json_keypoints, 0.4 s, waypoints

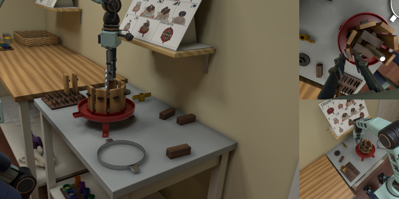R 527 -45 189, 0 0 -100, -67 -74 0, 26. Base. Camera 19 -1106 550, 51 77 -37, 84 -54 5
{"arm": {"points": [526.1, -45.2, 309.3, 542.0, -27.8, 189.4, 511.2, -61.9, 189.2]}, "base": [0.0, 0.0, 0.000]}

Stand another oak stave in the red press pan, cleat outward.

{"arm": {"points": [508.7, 1.9, 350.0, 526.3, 17.3, 230.1, 491.4, -12.7, 230.0]}, "base": [-0.1, -0.1, 0.000]}
